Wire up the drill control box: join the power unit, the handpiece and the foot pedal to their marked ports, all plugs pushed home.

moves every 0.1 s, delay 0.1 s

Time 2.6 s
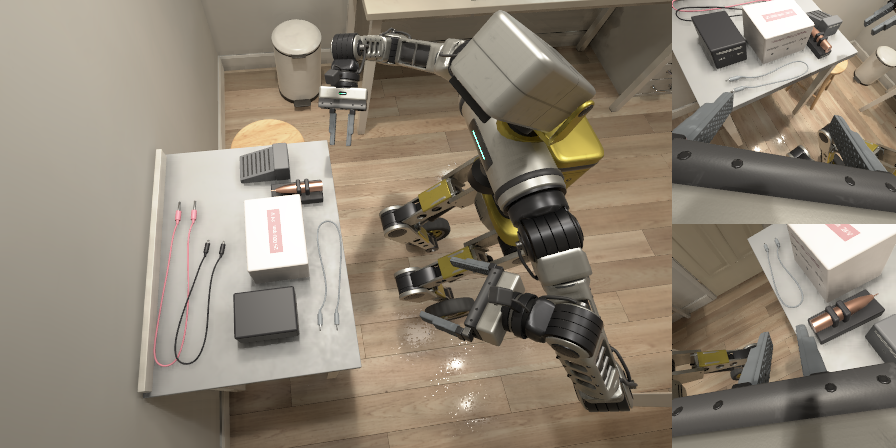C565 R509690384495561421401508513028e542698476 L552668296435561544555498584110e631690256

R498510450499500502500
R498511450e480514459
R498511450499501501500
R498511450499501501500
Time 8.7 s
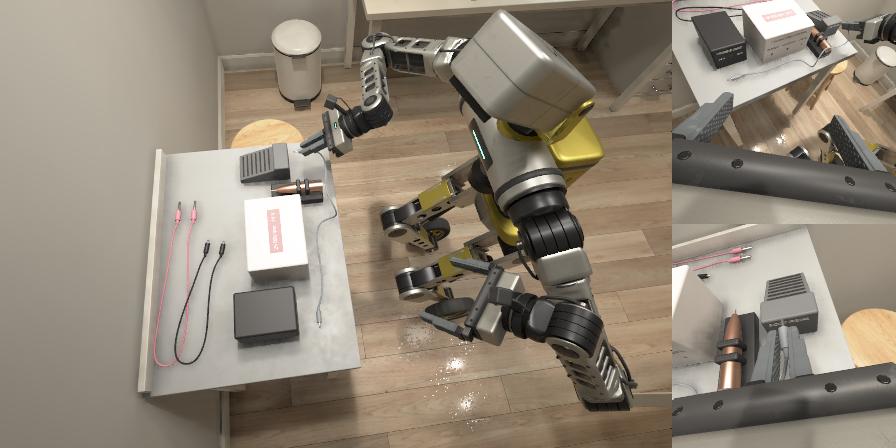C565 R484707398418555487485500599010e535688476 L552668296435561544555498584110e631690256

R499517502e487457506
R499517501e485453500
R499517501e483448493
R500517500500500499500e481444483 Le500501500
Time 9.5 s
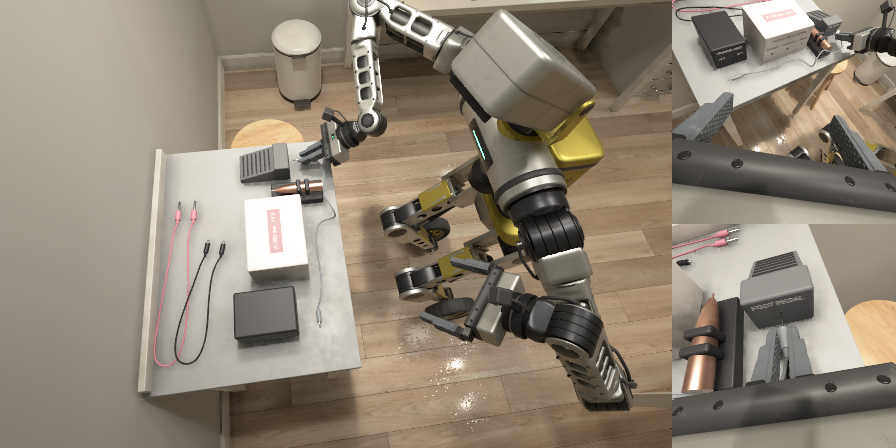C565 R483718399418556488486501599010e525656471 L552668296435561544555498584110e631690256

hold
hold
R496501500501500500500
R492501499
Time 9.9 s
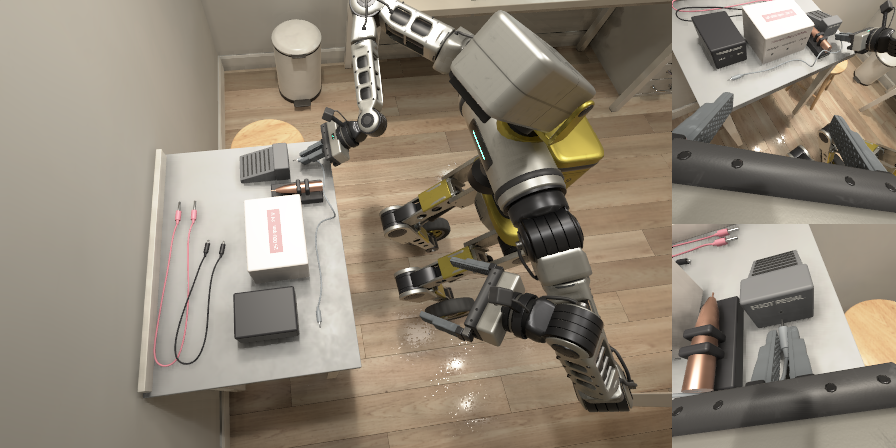C565 R483718399418556488486500599010e525656471 L552668296435561544555498584110e631690256

hold
hold
R500500500
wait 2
R498500500
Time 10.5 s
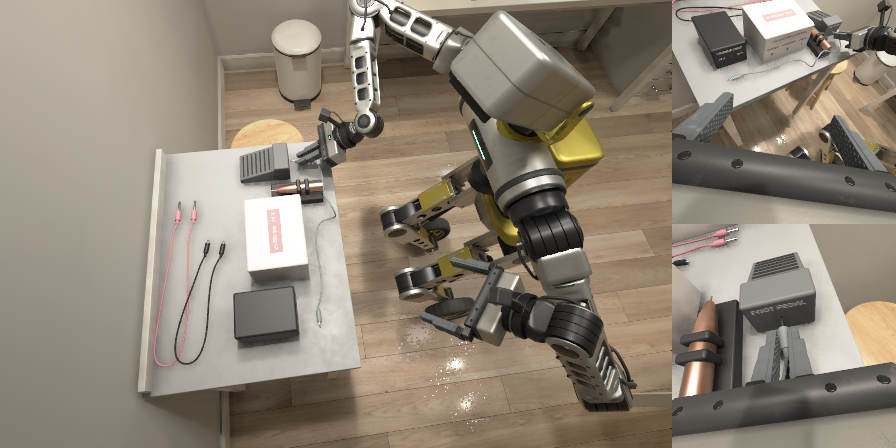C565 R481718399418556488486500599010e524656470 L552668296435561544555498584110e631690256

R496500500
R496500499499500501500
R497500499
R497500500500500500500
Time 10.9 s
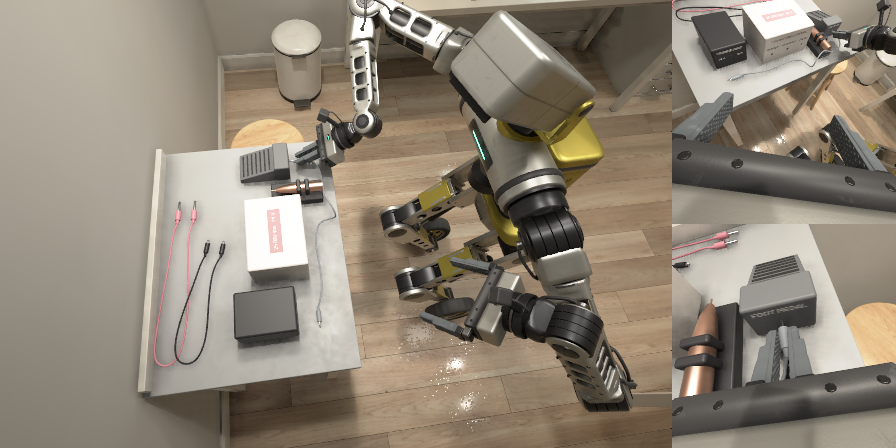C565 R480718399418555488486500599010e524657470 L552668296435561544555498584110e631690256

hold
hold
R495501499
R491502499
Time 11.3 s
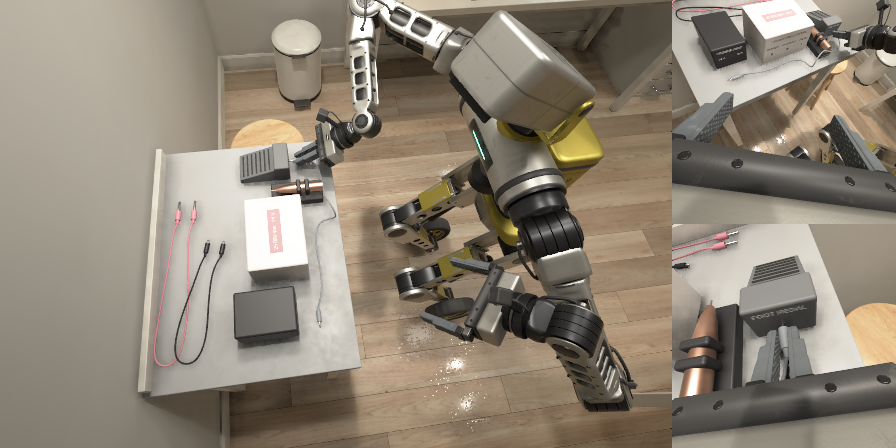C565 R479718398418556488486500599010e524657470 L552668296435561544555498584110e631690256

R489503499
R489504499
R491503499
hold
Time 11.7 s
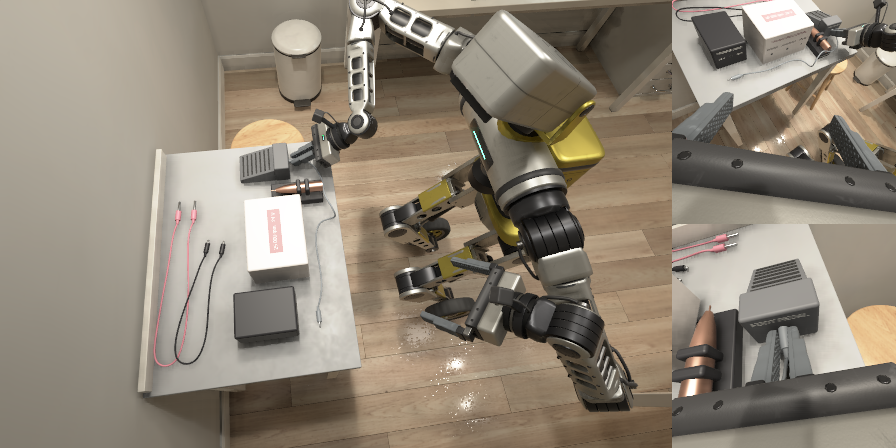C565 R477718398418556488486500599010e524657470 L552668296435561544555498584110e631690256

hold
R492503499
hold
R492502499
hold
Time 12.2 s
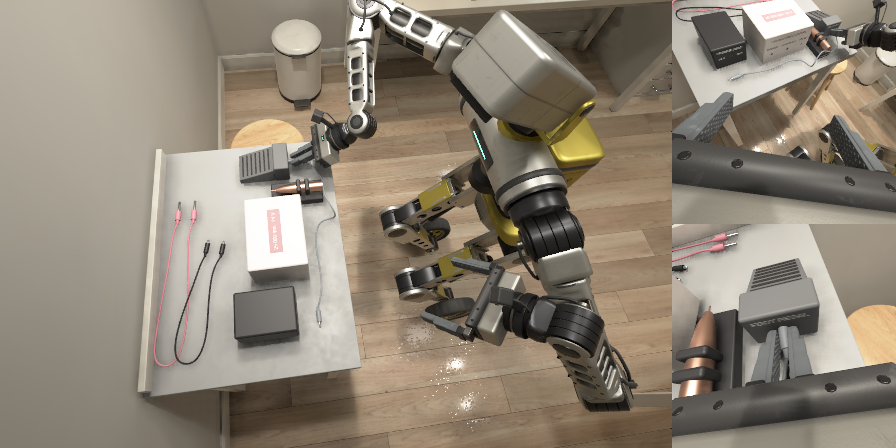C565 R477718398418556488486500599010e524657470 L552668296435561544555498584110e631690256

hold
R493502500
R494502500
R496501500e499497498
R499500500500500501517
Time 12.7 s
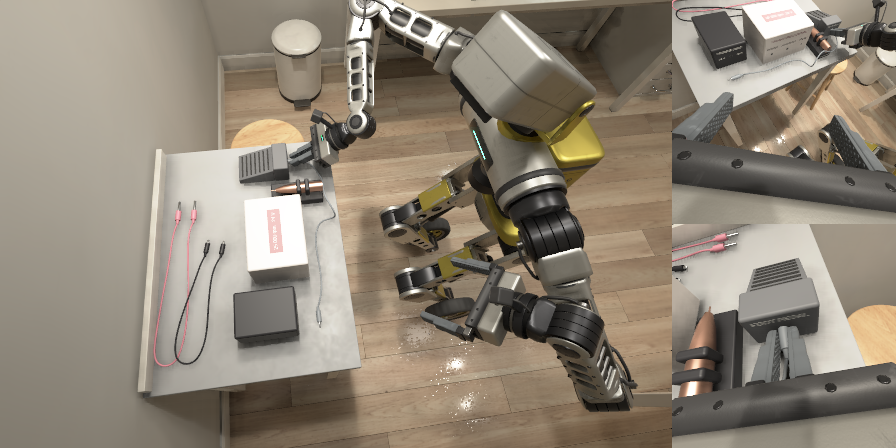C565 R477718398418556488486500599010e524656469 L552668296435561544555498584110e631690256

hold
hold
hold
R501498500
R504489500
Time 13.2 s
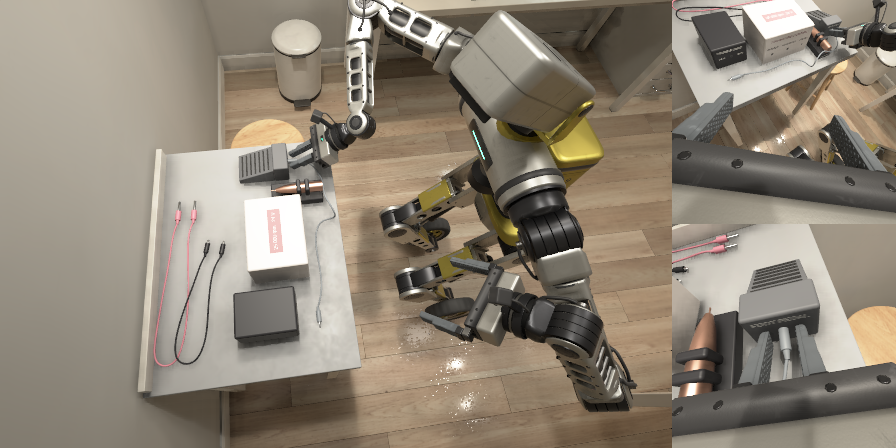C565 R476718398418556488486500599027e524656469 L552668296435561544555498584110e631690256

R507479501
R507477501
R505481501
R503490500
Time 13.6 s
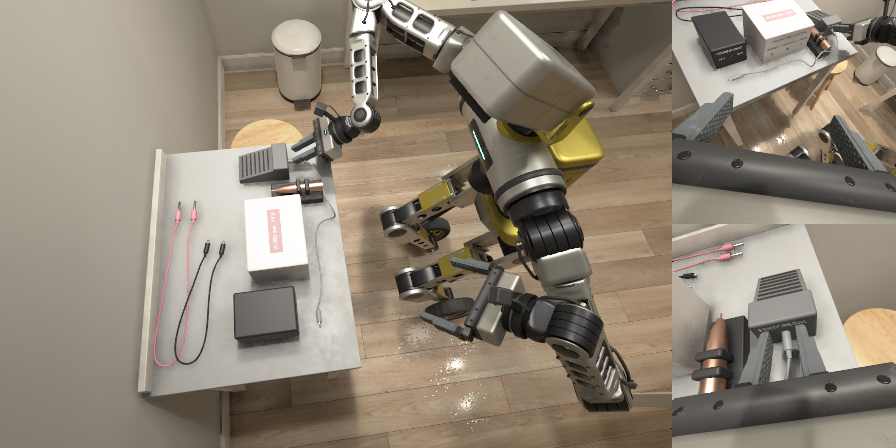C565 R479710398418555488486500599027e526652472 L552668296435561544555498584110e631690256

hold
hold
R500500500
R500497500
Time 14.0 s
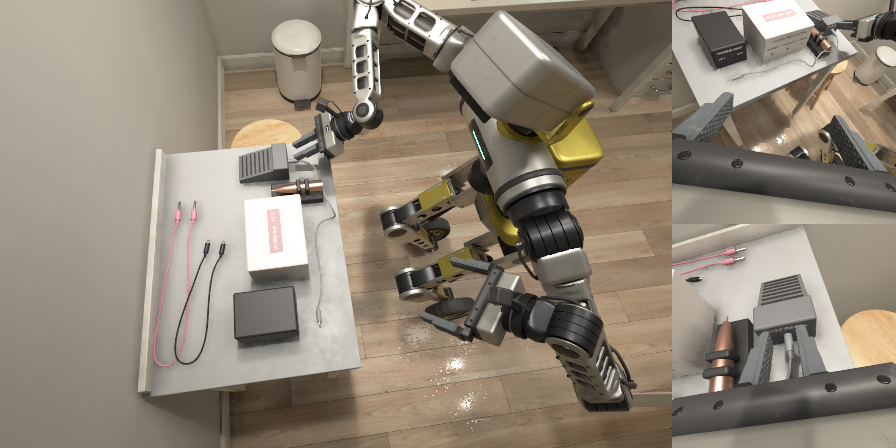C565 R479708398418555488486500599027e526652472 L552668296435561544555498584110e631690256

R500484500e503488501
R500470498e505480501
R502460489501496499500e506477501
R503457479502491497500e506474498
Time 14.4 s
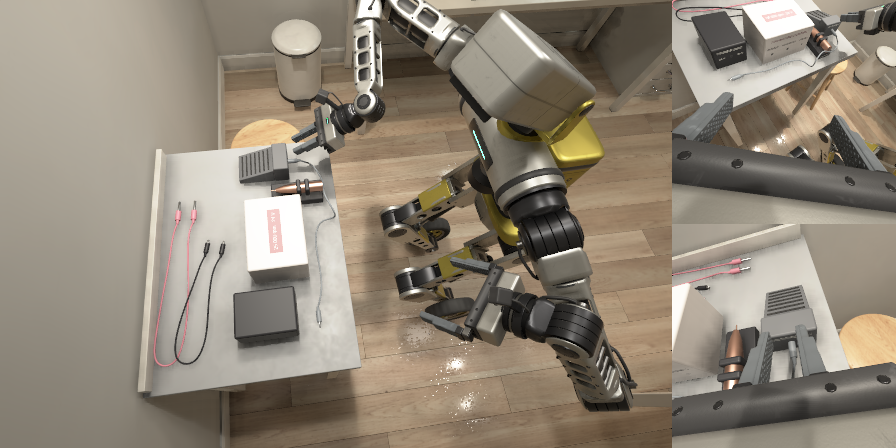C565 R480696396418556487484500599027e528645472 L552668296435561544555498584110e631690256

R504465468503487497500e500477490
R506479460504484497500e494483483
R507491456504482496500e491487480
R507497456504481497500e491489478
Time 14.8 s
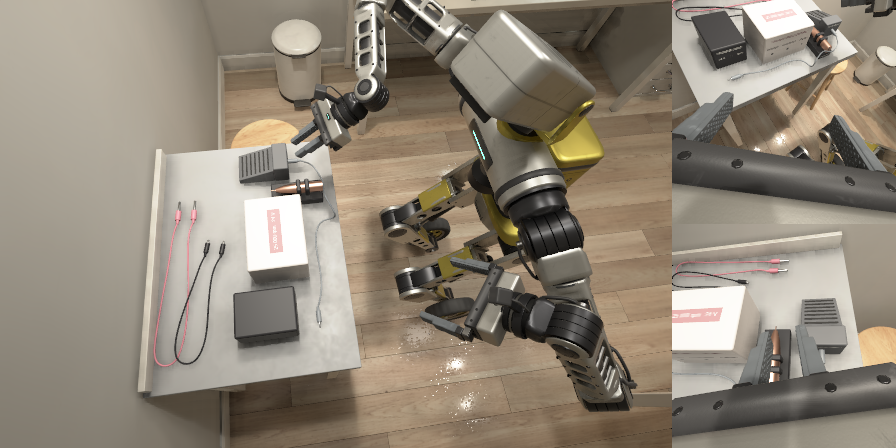C565 R483686380426561472461496592027e526636466 L552668296435561544555498584110e631690256

R507500456504482498500
R507501457504482498500
R507501457505482497500
R507501457505482498500e491494472
